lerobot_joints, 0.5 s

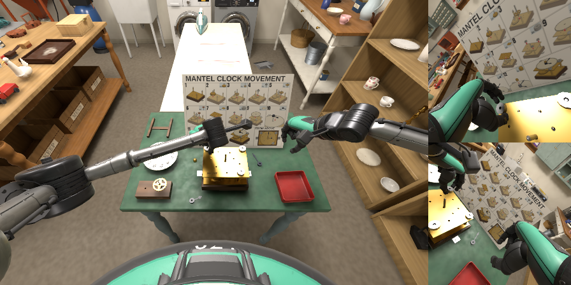R joints 47 76 -68 121 50 -46 36, 428 -241 1035, 1 1 -100, 94 34 1, 17, tips 15 24 124, 15 69 125, 6 44 74, -9 40 66, -22 39 59. L joints 47 20 -74 95 13 -92 89, 467 23 968, 0 1 -100, -93 -37 0, 29, tips 15 -25 124, 24 -69 125, 6 -69 125, -10 -40 66, -21 -39 60. Torso joints 436. Base. Head 0 52. Camera 77 -1 1489, 62 0 -78, 0 -100 0
{"right_j1.pos": 47.1, "right_j2.pos": 76.1, "right_j3.pos": -67.6, "right_j4.pos": 121.5, "right_j5.pos": 50.1, "right_j6.pos": -45.6, "right_j7.pos": 35.8, "right_grip.pos": 18, "right_thumb_x.pos": 15.0, "right_thumb_y.pos": 24.2, "right_thumb_z.pos": 123.9, "right_index_x.pos": 14.9, "right_index_y.pos": 69.1, "right_index_z.pos": 125.1, "right_middle_x.pos": 5.9, "right_middle_y.pos": 43.6, "right_middle_z.pos": 73.8, "right_ring_x.pos": -9.5, "right_ring_y.pos": 39.9, "right_ring_z.pos": 65.8, "right_little_x.pos": -21.6, "right_little_y.pos": 38.9, "right_little_z.pos": 59.3, "left_j1.pos": 47.1, "left_j2.pos": 20.1, "left_j3.pos": -74.4, "left_j4.pos": 95.0, "left_j5.pos": 12.9, "left_j6.pos": -91.7, "left_j7.pos": 89.4, "left_grip.pos": 30, "left_thumb_x.pos": 15.1, "left_thumb_y.pos": -25.1, "left_thumb_z.pos": 124.3, "left_index_x.pos": 23.7, "left_index_y.pos": -68.9, "left_index_z.pos": 125.4, "left_middle_x.pos": 6.0, "left_middle_y.pos": -69.0, "left_middle_z.pos": 125.2, "left_ring_x.pos": -10.0, "left_ring_y.pos": -40.3, "left_ring_z.pos": 66.2, "left_little_x.pos": -21.0, "left_little_y.pos": -39.0, "left_little_z.pos": 59.6, "t1.pos": 436.1, "forward.pos": 0.0, "left.pos": 0.0, "turn_left.pos": 0.0, "pan.pos": 0.1, "tilt.pos": 51.5}

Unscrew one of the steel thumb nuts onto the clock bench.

{"right_j1.pos": 47.2, "right_j2.pos": 76.1, "right_j3.pos": -67.6, "right_j4.pos": 121.5, "right_j5.pos": 50.2, "right_j6.pos": -45.8, "right_j7.pos": 35.8, "right_grip.pos": 18, "right_thumb_x.pos": 15.0, "right_thumb_y.pos": 24.0, "right_thumb_z.pos": 123.9, "right_index_x.pos": 14.7, "right_index_y.pos": 68.8, "right_index_z.pos": 125.0, "right_middle_x.pos": 5.7, "right_middle_y.pos": 43.8, "right_middle_z.pos": 74.2, "right_ring_x.pos": -9.5, "right_ring_y.pos": 39.8, "right_ring_z.pos": 65.5, "right_little_x.pos": -21.4, "right_little_y.pos": 39.1, "right_little_z.pos": 58.9, "left_j1.pos": 58.6, "left_j2.pos": 37.3, "left_j3.pos": -84.4, "left_j4.pos": 98.4, "left_j5.pos": 46.8, "left_j6.pos": -46.7, "left_j7.pos": 27.4, "left_grip.pos": 29, "left_thumb_x.pos": 14.6, "left_thumb_y.pos": -26.0, "left_thumb_z.pos": 124.3, "left_index_x.pos": 23.7, "left_index_y.pos": -67.2, "left_index_z.pos": 125.4, "left_middle_x.pos": 6.0, "left_middle_y.pos": -67.2, "left_middle_z.pos": 125.3, "left_ring_x.pos": -10.1, "left_ring_y.pos": -40.4, "left_ring_z.pos": 65.9, "left_little_x.pos": -21.5, "left_little_y.pos": -39.0, "left_little_z.pos": 59.7, "t1.pos": 435.2, "forward.pos": 0.0, "left.pos": 0.0, "turn_left.pos": 0.0, "pan.pos": 0.0, "tilt.pos": 51.5}
